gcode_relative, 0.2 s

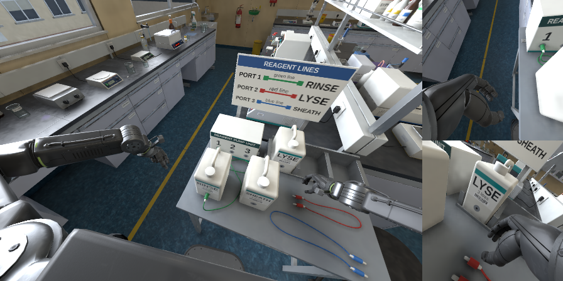R 462 -342 89, 1 18 -98, 100 -7 0, 28, tips 13 19 105, 20 60 105, 5 60 105, -8 34 56, -18 33 50. L 407 271 162, -27 -47 -84, -78 -40 48, 28, tips 13 -19 104, 20 -60 105, 5 -60 105, -9 -34 55, -18 -34 49. Base. Camera 130 15 686, 65 13 -75, 20 -98 0

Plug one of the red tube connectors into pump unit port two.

T1 G91 G1 X-10.8 Y-17.2 Z-20.4 A-0.6 B-0.5 C-0.2 S28.6
T2 G91 G1 X0.0 Y0.0 Z0.0 A0.0 B0.0 C0.0 S28.6
